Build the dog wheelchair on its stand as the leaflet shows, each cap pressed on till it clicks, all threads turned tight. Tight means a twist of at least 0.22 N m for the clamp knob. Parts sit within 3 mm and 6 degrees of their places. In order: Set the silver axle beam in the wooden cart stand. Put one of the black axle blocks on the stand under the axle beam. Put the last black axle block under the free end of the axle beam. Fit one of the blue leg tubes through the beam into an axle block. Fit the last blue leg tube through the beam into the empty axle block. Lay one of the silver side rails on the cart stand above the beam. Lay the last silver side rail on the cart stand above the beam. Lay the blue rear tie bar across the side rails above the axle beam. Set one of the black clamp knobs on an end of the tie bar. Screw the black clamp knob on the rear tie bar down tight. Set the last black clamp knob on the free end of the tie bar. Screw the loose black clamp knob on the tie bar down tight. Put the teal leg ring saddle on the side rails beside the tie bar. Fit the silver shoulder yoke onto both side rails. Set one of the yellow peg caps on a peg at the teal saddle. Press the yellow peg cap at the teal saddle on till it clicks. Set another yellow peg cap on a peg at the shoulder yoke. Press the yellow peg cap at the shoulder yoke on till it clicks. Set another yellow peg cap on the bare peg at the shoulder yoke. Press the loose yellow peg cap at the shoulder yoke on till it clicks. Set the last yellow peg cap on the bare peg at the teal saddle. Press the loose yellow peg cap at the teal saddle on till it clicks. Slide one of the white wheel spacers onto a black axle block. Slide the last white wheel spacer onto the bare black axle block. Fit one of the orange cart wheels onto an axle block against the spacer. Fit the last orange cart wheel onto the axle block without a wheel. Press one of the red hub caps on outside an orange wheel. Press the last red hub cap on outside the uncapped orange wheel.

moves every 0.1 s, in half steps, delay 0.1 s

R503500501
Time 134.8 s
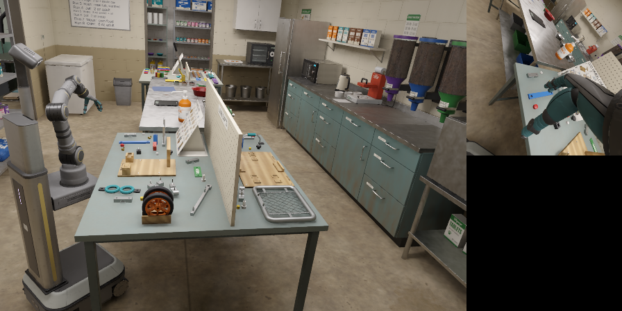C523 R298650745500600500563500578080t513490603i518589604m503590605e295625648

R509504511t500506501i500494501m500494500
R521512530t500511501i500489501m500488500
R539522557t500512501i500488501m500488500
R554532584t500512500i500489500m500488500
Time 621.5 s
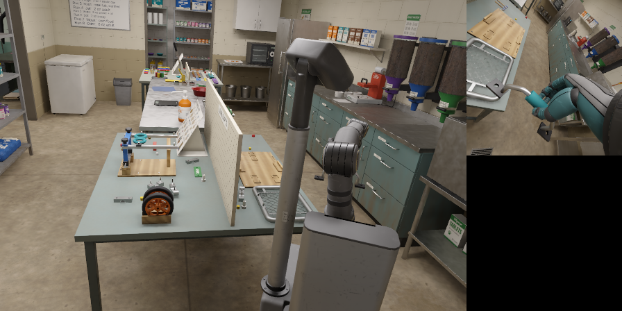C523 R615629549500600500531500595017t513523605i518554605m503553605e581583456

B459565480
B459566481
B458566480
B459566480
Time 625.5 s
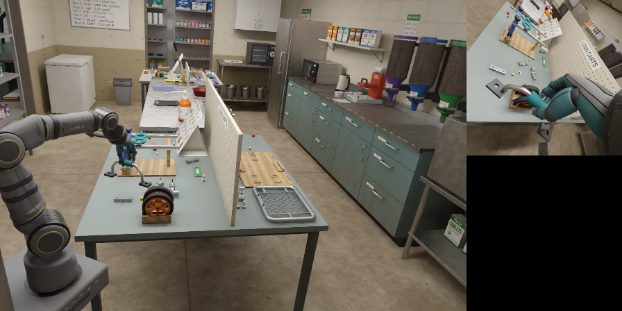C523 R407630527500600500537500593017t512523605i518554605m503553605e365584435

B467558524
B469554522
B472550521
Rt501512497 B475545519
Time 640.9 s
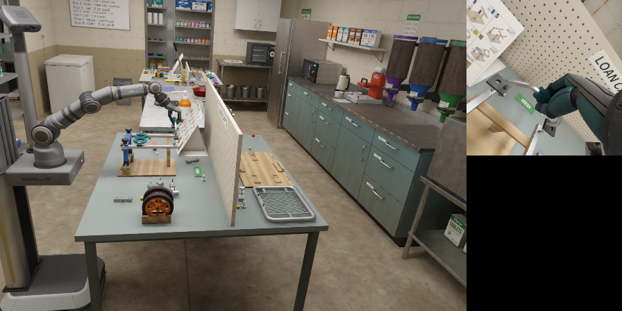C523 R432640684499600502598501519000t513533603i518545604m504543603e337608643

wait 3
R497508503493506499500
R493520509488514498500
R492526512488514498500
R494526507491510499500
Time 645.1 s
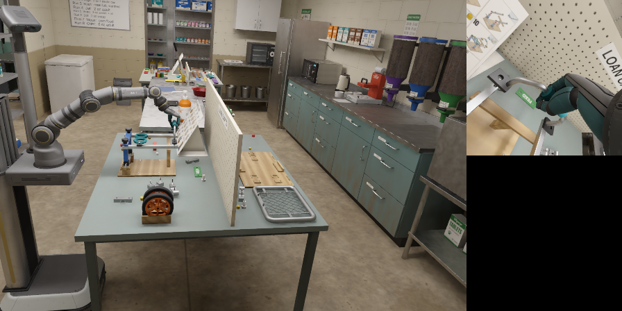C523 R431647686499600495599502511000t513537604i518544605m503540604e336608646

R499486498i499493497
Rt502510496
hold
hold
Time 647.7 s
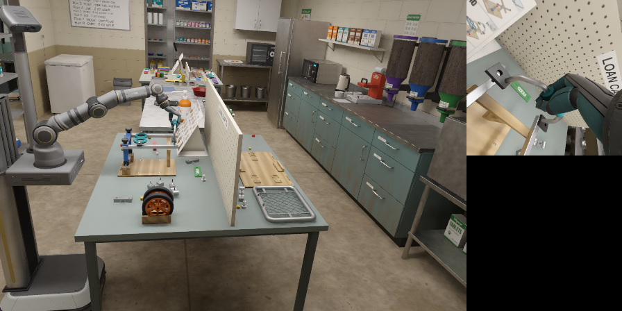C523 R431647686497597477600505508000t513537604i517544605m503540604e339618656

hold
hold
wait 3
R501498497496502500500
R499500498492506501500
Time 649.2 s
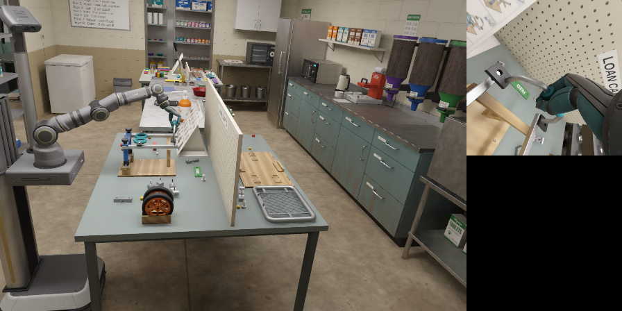C523 R431647686496596474600506505000t513537604i517544605m503540604e340623660

hold
hold
hold
R499502498
R499506498498502501500e502520510
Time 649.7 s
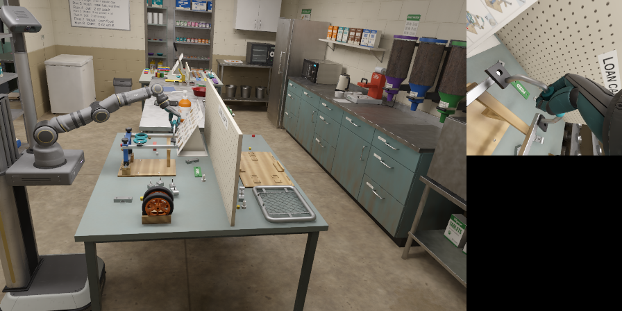C523 R430647686496596473600506506000t513537604i517544605m503540604e340625661

R498512496496504502500e504526514
R499514498e502518510
R499514498496504502500
R499510498
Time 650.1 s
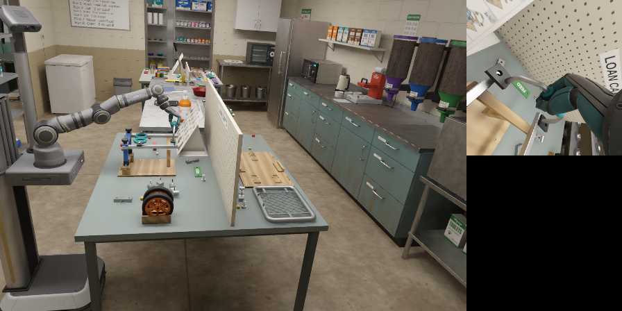C523 R430649686494596471600507504000t513537604i517544605m503540604e341628663

hold
hold
Rt501510496
hold
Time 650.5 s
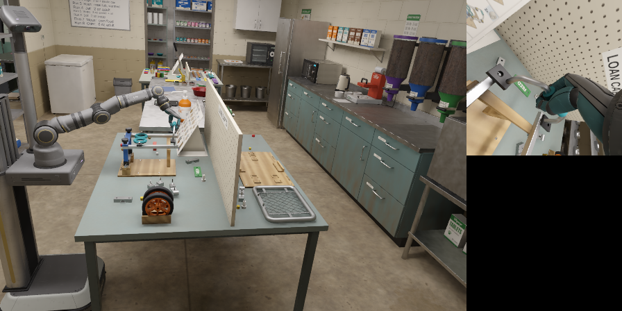C523 R430650686494595470600507503000t512537604i517544605m503540604e341627662

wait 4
R499502498e499490498
R499506498498502501500e499486492
R497510497496502502500
hold
hold
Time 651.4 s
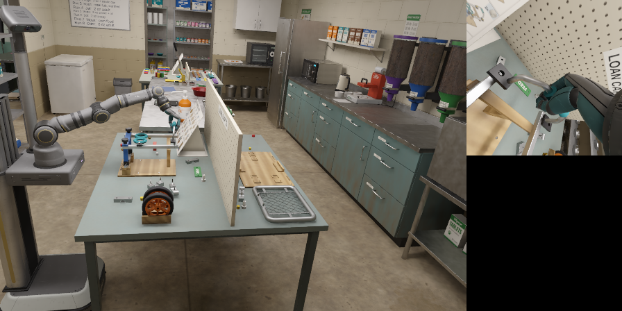C523 R430651686493595469600508502000t512537604i517544605m503540604e341625661

hold
hold
Re500508504
hold
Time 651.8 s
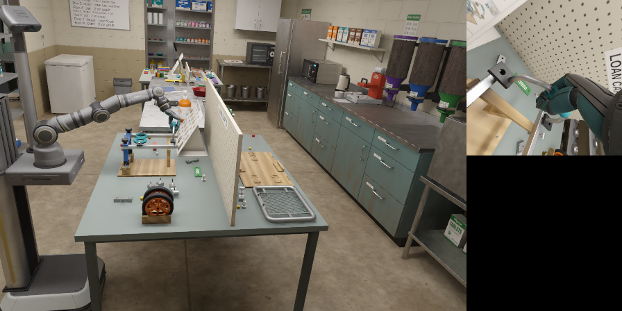C523 R430652686493595469600508502000t512537604i517544605m503540604e340625661

R499498498t501506497i500495498m501499499
Rt501501499i500498499m500501500
hold
Ri500499500
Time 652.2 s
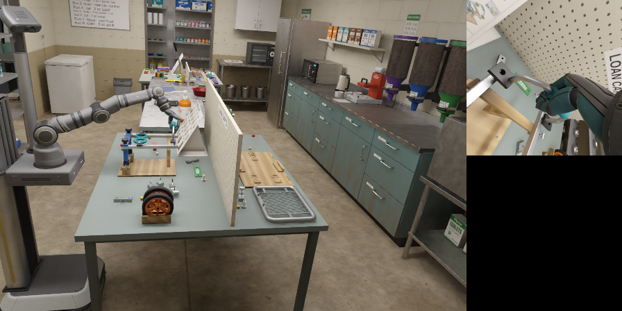C523 R430652686493595469600508502000t513536604i518544605m503541605e340626662

Rt500502499m500499500
hold
R504498498504500498500t500501500i500499500m500501500e500490494
R503498497510498498500t500494501i500505500m500508501e497454471
R500496496514496498500t500487501i500512500m500511500
R498496494518494497500t500485501i500514500m500516501
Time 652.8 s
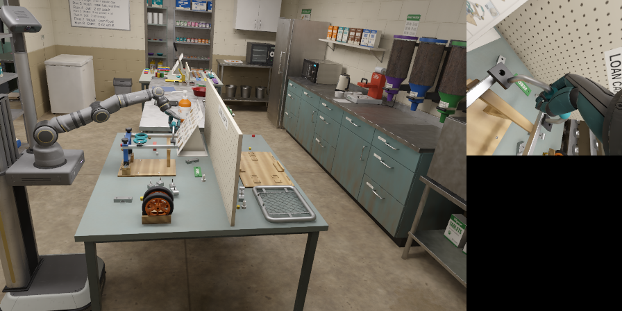C523 R430652686494596471600507503000t513533604i518547605m503545605e340621658

R498496496518494497500m500512500
R498496496520494496500
R499496498521494498500
R500496496521494498500
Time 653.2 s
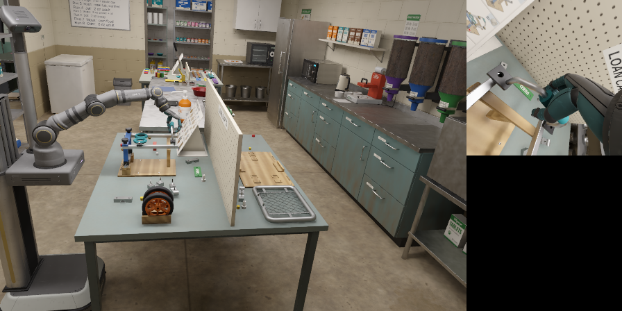C523 R430651686496598481600505507026t513520605i518559605m503559605e338612651

R500498496518492497500
R500498496518492497500
R500498496518494497500
R500498496519494499500
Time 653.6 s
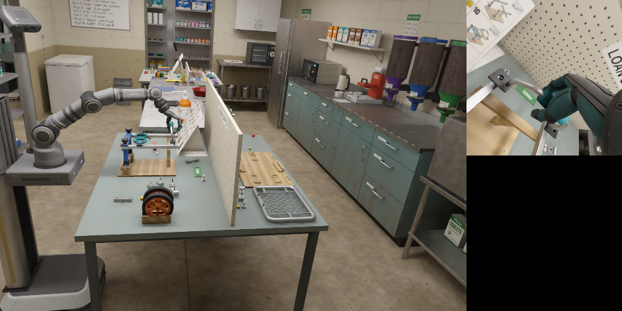C523 R430651686498600492599502511027t513520605i518559605m503559605e336608646

R500496496516496498500
hold
hold
hold
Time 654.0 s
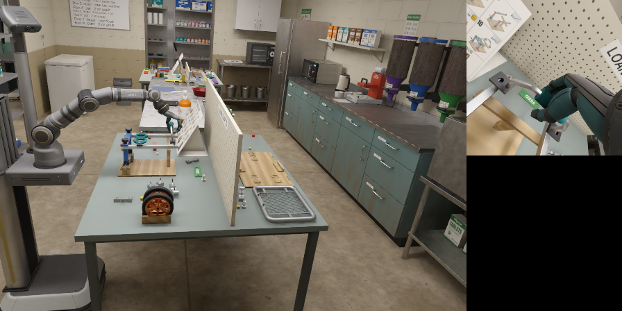C523 R430651686500600500599500513027t513520605i518559605m503559605e335606643

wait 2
R499494498
R501486497
R501480497
R501478497
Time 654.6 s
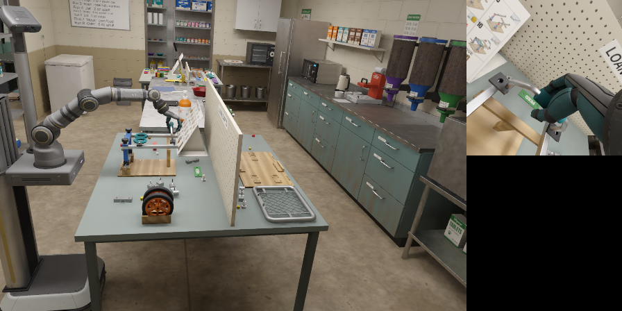C523 R430649686500600500599500513027t513520605i518559605m503559605e335606643

R498478496
R498480496
R500478496
R500478496
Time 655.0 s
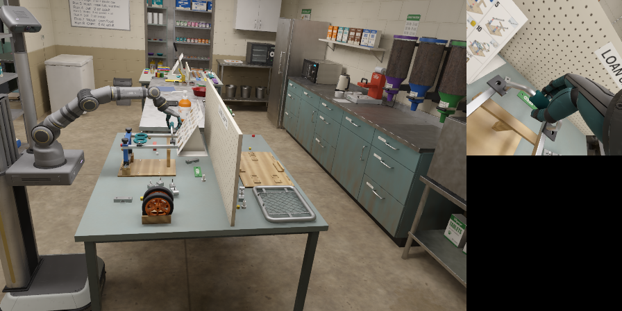C523 R430646685500600500599500513027t513520605i518559605m503559605e335606643

R500478496
R498480496
R499486498
R499492498
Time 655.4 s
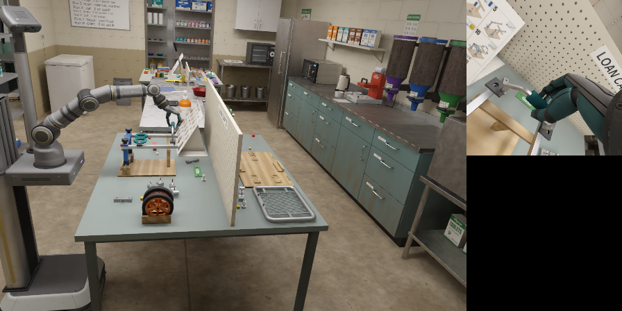C523 R430643685500600500599500513027t513520605i518559605m503559605e335606643

hold
hold
hold
R501498497t500507500i500495500m500495500
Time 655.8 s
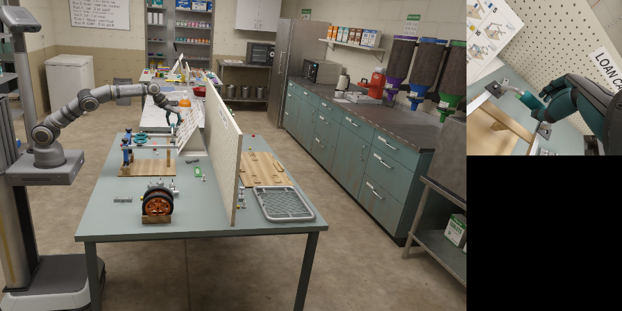C523 R430642685500600500599500513027t513520605i518559605m503559605e335606643

R501496497
Rt500506500i500494500m500495500
Rt500506500i500494500m500495500
Rt500501500i500494500m500495500
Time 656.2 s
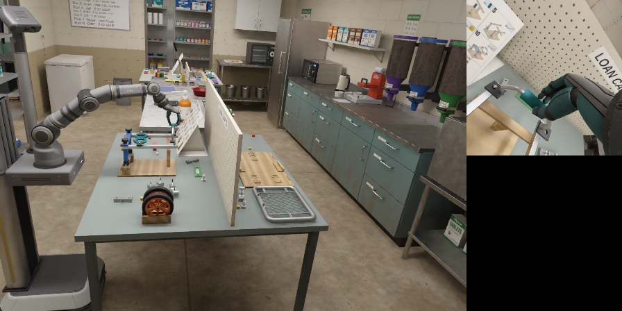C523 R430642685500600500599500513016t513525605i518554606m503554605e335606644

Rt500503499i500498499m500499500
R500500500t501509497i499496498m500499499
Rt501511497
Ri500495499m501497499
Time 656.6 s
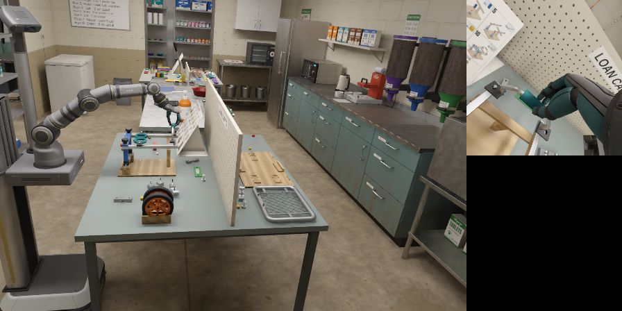C523 R430642685500600500599500513013t513526605i518552605m503553605e335606644

Ri500495499
hold
Rt500507498m500497499
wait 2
Rt500504499i500498499m500499499
Rt501500500i501500500m501500500
Rt500499500i500501500m500501500
Rt500498500i500502500m500502500
Rt500498500i499502500m500503500
Rt500497500i500503500m500503500
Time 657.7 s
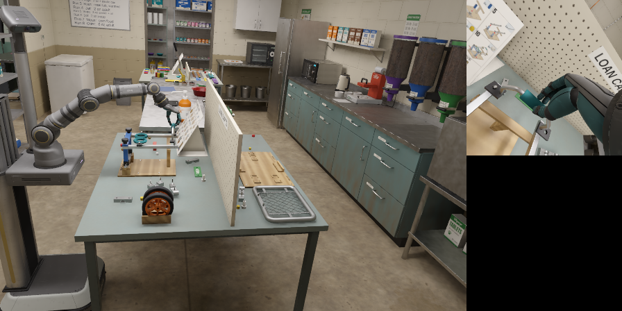C523 R430642685500600500599500513016t513525605i518554606m504554605e335606644

Rt500492500i500507500m500506500
Rt500494500i500506500
hold
Ri500501500
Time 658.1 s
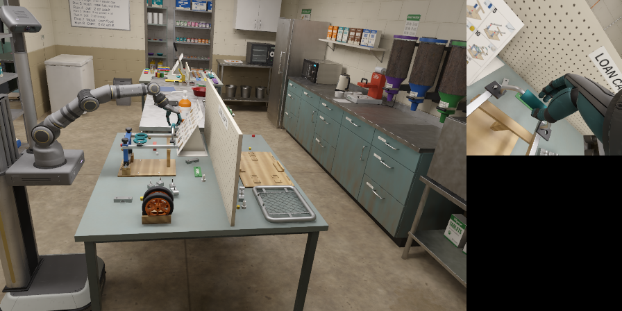C523 R430642685500600500599500513028t513519605i518560606m504560605e335606644

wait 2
R500500500497500499500
R499504503495502498500
R500508504492504497500
R499510507490504496500
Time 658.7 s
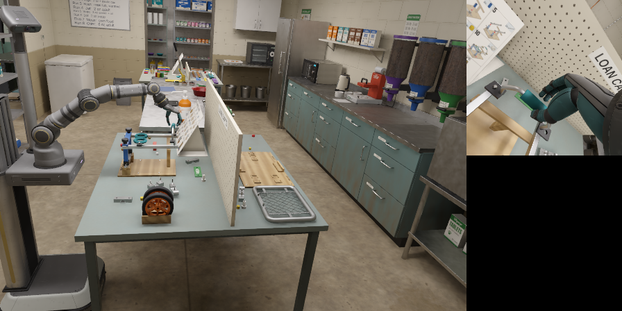C523 R430642685500600498599500513029t513518605i518560606m504561605e335606644

R499510507488504496500
R499510507488504496500
R499508507490504498500
hold
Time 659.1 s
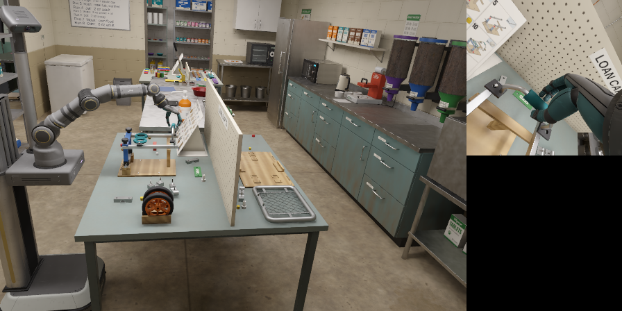C523 R430644686502600492599499510029t513518605i518560606m504561605e335607647

hold
hold
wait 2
Rt500506500i500494500m500495500
hold
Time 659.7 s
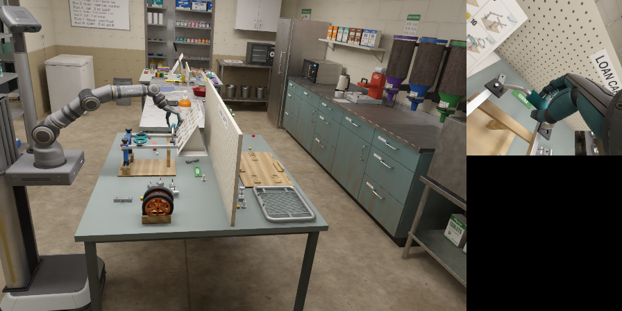C523 R430644687503599490600498510029t513518605i518560606m504561605e335607648

Rt500506500i500494500m500495500
Rt500505500i500494500m500495500
Rt500500499i500499500m500495500
Rt500504499i500497499m500499499
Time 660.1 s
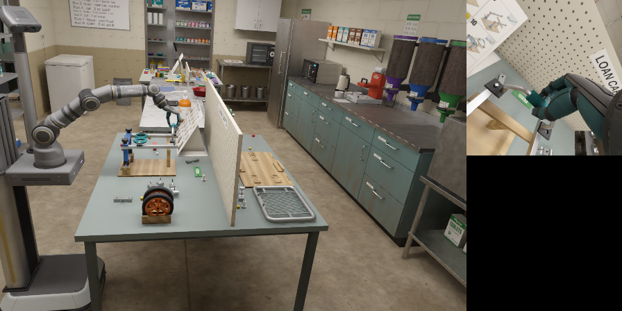C523 R430644687503599490600498510019t513523605i518554606m504555606e335607648

Rt501509498i499494498m500499499
Rt501514496i499492497m500498498
Rt501515496i499491497m500497498
Rt501514496m500496498
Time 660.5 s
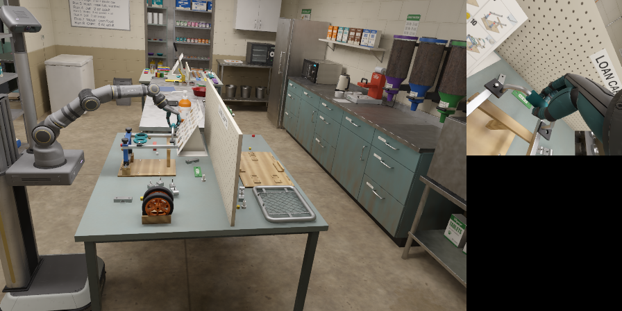C523 R430645687503599490600498510018t513524605i518554606m504555605e335607648

Rm500496499
hold
hold
hold
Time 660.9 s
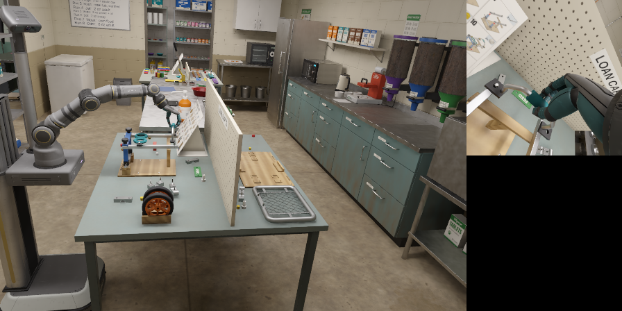C523 R430645687503599490600498510017t512524604i517554605m504555605e335607648

R502496499
R502494499501498502500
R503494501501496502500
R503496501499494503500
